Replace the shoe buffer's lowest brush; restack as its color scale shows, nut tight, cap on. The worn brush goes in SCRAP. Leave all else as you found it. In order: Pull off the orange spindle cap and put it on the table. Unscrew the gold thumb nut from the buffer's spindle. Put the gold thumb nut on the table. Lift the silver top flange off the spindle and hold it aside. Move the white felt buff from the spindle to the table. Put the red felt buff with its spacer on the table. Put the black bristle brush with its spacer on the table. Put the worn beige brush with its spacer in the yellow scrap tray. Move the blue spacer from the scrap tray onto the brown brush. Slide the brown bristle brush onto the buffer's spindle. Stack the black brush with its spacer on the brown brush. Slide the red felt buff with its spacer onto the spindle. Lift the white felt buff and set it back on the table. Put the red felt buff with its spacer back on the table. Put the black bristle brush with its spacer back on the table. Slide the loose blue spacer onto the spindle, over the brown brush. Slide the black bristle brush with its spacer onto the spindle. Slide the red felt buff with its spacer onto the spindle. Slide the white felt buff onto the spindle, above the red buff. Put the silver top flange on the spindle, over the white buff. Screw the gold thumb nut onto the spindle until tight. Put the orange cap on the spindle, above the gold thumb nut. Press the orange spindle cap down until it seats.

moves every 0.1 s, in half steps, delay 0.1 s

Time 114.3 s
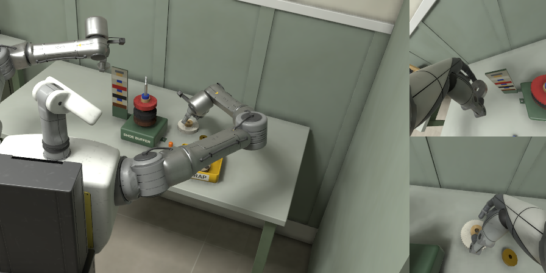C537 R517783648461589526555500584029t515519622i516583624m507547580r489544571e564714540 L431724637500600500514500401026t515480622i517423624m507451568r489453560e353698580

R500536500
R499530498i501495500
R497516497t500502500i500496500
Rt500503500i500496500
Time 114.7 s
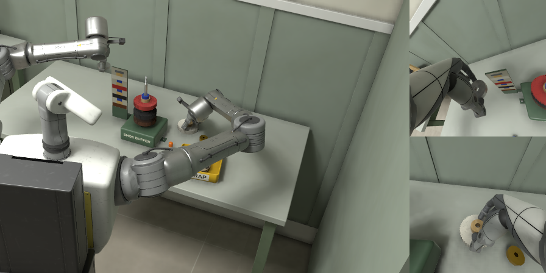C537 R517790649461589525555500584023t515523622i517577623m507547580r489544571e563718541 L431724638500600500514500401026t515480622i517423624m507451568r489453560e353698580

Rt500504500i500496500
Rt501504500i501496500
Rt501504500i501496500
Rt500502499i500498499
Rt501507498i501493497m500500497r500500497
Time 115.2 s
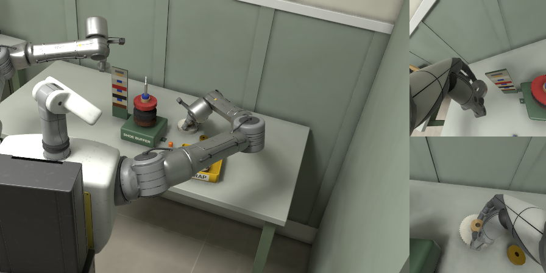C537 R517791649461589525555500584017t516526622i518573624m507547580r489544571e563719541 L431724637500600500514500401026t515480622i517423624m507451568r489453560e353698580

Rt501512496i502488495
Rt501513497m500500496r500500497
Rt501514497i502488496m500500497r500500497
Rt501513497i502488496m500500497r500500497
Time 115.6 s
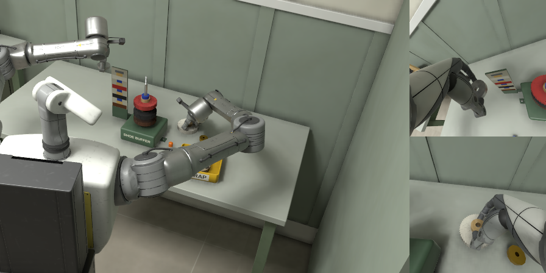C537 R517791649461589525555500584015t516527621i518572623m507547577r489544569e563719541 L431724637500600500514500401026t515480622i517423624m507451568r489453560e353698580

Rt501513497m500500497r500500497
Rt501513497i502487495m500500497r500500497
Rt501513497m500500497r500501497
R499492498t501513497m500500497r500501497
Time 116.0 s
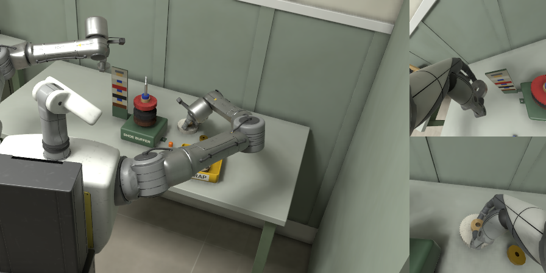C537 R517791649461589525555500584015t516528622i518572623m507547573r490544565e563719541 L431724637500600500514500401026t515480622i517423624m507451568r489453560e353698580

R499474498t501513497m500500497
R497454497500498500500t501513497m500501497r500501498
R487430494500490500500t501513497
R476410491500484500500t501513497r499501499
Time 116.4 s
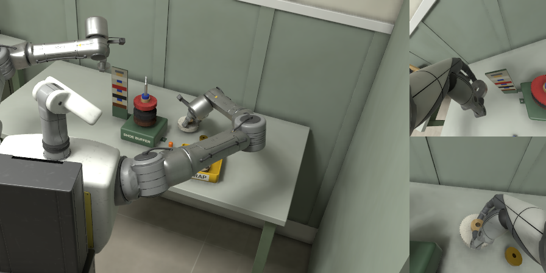C537 R517786648461589525554500584015t516528622i518572623m507547569r489545562e564716541 L431724637500600500514500401026t515480622i517423624m507451568r489453560e353698580

R471404487501480498500t501513496m500501499r499501499
R467402486500476500500t501513496
R464402487500474500500t501513496
R464404487500476500500t501513497
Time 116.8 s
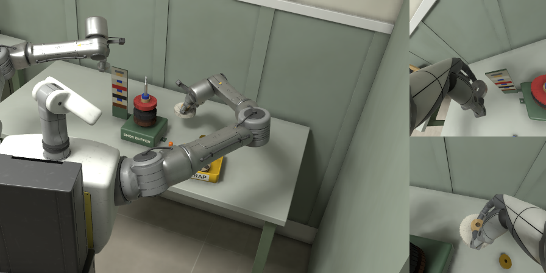C537 R511766646458589520542499591016t516528622i518572623m507549568r489546560e565708538 L431724637500600500514500401026t515480622i517423624m507451568r489453560e353698580

R465402485499476502500t501512497
R465402485499476502500t501512497
R465402485500476500500t501513497
R462404487500474500500t501513497
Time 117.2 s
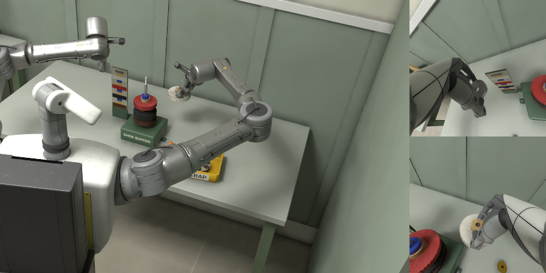C537 R504745643455589512524500597016t516528622i518572623m507549568r488546560e565703537 L431724637500600500514500401026t515480622i517423624m507451568r489453560e353698580

R460404486500474500500t501513497
R457406483500476500500t501513496e477472522
R444422477500480500500t501513496
R428442470500484500500t501513496
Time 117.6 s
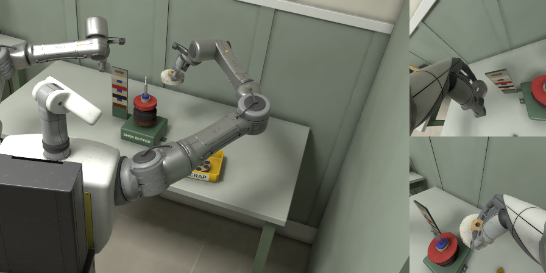C537 R496725640454589503506500600016t516528622i518572623m507549568r488546560e562697540 L431724638500600500514500401026t515480622i517423624m507451568r489453560e353698580

R415472464500490500500t501513497
R413498463t501512497
R430508470499498502500t501512497
R450506479t501513497
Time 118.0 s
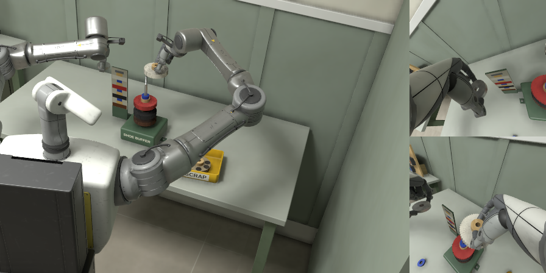C537 R479718633454589499498500600016t516528622i518572623m507549568r488546560e558693543 L431724637500600500514500401026t515480622i517423624m507451568r489453560e353698580

R472502488t501513497
Rt501513497
Rt501513496
hold
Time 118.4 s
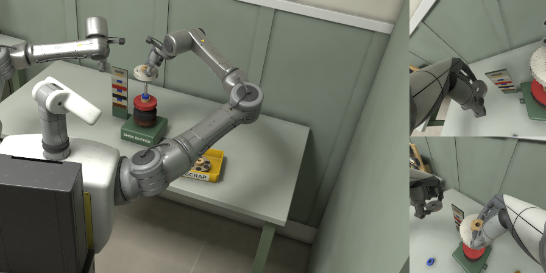C537 R472719630454589499497500600016t516528622i518572623m507549568r488546560e556692545 L431724637500600500514500401026t515480622i517423624m507451568r489453560e353698580

hold
R501500498
R500502500
R498512499
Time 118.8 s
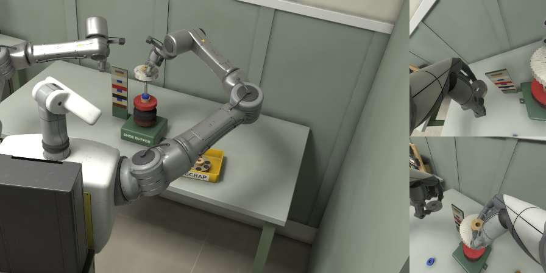C537 R472719631454589499497500600016t516528622i518572623m507549568r488546560e556693545 L431724637500600500514500401026t515480622i517423624m507451568r489453560e353698580

R499524498
R499536498
R499548498
R499556498
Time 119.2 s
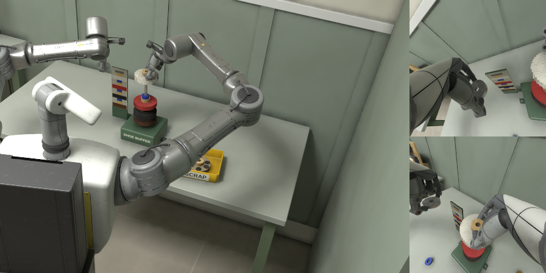C537 R472725631454589499497500600016t516528622i518572623m507549568r488546560e557695545 L431724637500600500514500401026t515480622i517423624m507451568r489453560e353698580

R499558498e501520504
R497546497
R499530498
R499514498
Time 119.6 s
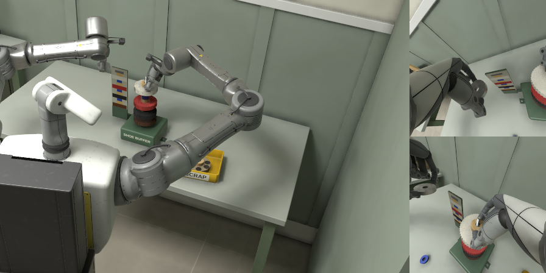C537 R472737631454589499497500600016t516528622i518572623m507549568r488546560e558699545 L431724638500600500514500401026t515480622i517423624m507451568r489453560e353698580

hold
hold
hold
R499474498
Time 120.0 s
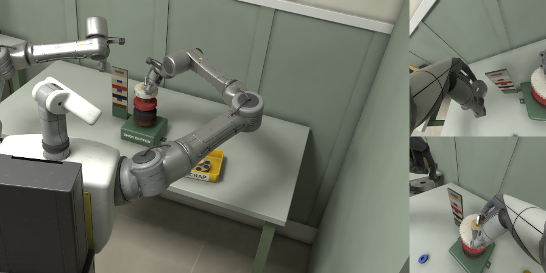C537 R472739631454589499497500600016t516528622i518572623m507549568r488546560e558700545 L431724637500600500514500401026t515480622i517423624m507451568r489453560e353698580

R499450498
R499422498
R499406498
R497414497
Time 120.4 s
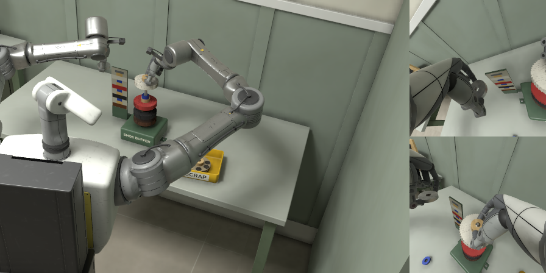C537 R472727631454589499497500600016t516528622i518572623m507549568r488546560e558696545 L431724637500600500514500401026t515480622i517423624m507451568r489453560e353698580

R502438499
R522470509
R544494520
R568510531500502500500
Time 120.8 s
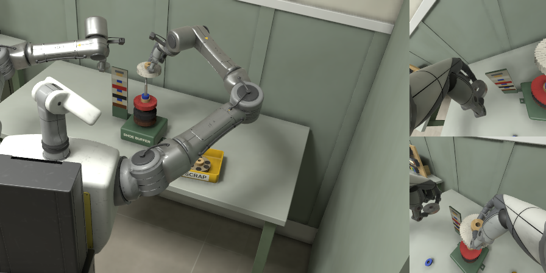C537 R476716632454589499497500600016t516528622i518572623m507549568r488546560e556692544 L431724637500600500514500401026t515480622i517423624m507451568r489453560e353698580

R585520538500504500500
R585540538500510500500
R574558533501516498500e516528488
R563572525502520499500e517524486
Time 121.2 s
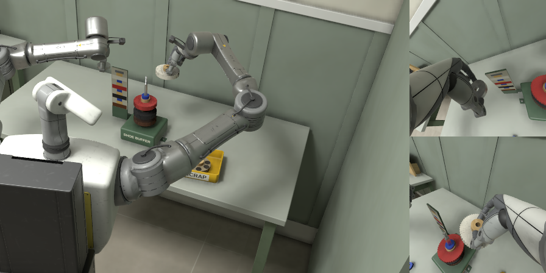C537 R494723641454589501502501600016t516528622i518572623m507549568r488546560e560697542 L431724637500600500514500401026t515480622i517423624m507451568r489453560e353698580

R554582522502524501500
R551588519500526500500
R551588519501526498500
R550588521501528498500
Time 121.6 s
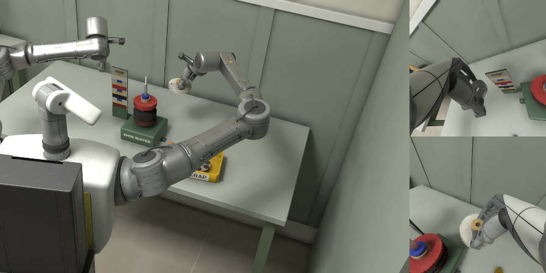C537 R506742646454589509520500598016t516528622i518572623m507549568r488546560e564702539 L431724637500600500514500401026t515480622i517423624m507451568r489453560e353698580

R548586521501528498500
R549586519501526498500
R551586519502526499500
R548588521500526500500
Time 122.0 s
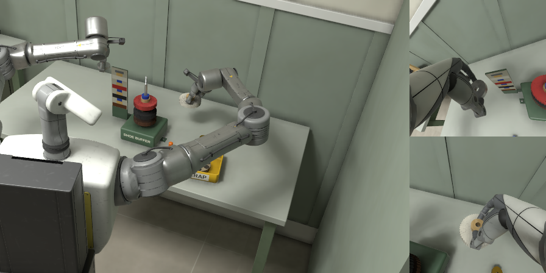C537 R518762652458589518539500592016t516528622i518572623m507549568r488546560e564708539 L431724637500600500514500401026t515480622i517423624m507451568r489453560e353698580

R546588520500526500500
R533588514501520498500
R519584508501512498500
R508566502e484528518
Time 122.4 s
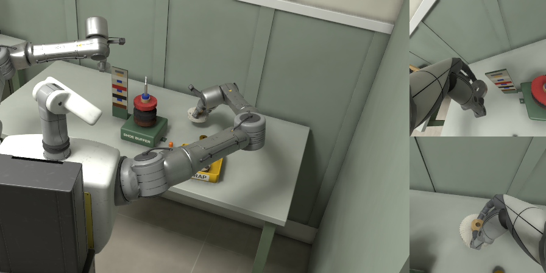C537 R527782656461589524553500585016t516528622i518572623m507549568r488546560e563716541 L431724637500600500514500401026t515480622i517423624m507451568r489453560e353698580

R501542498e487518515
R499516498e494516507
R497504497e493510502 Le504498499
hold
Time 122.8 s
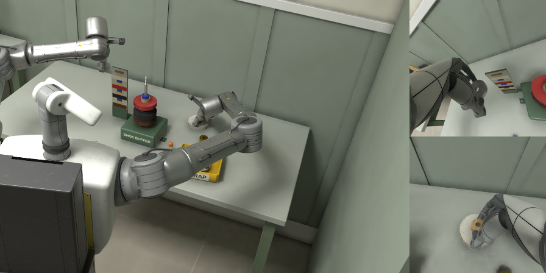C537 R528791656461589525554500584016t516528622i518572623m507549568r488546560e562720543 L431725637500600500514500401026t515480622i517423624m507451568r489453560e353698580

hold
R499500498t501509498i501490497
Rt500503499i500497499
Rt500499500i500501500
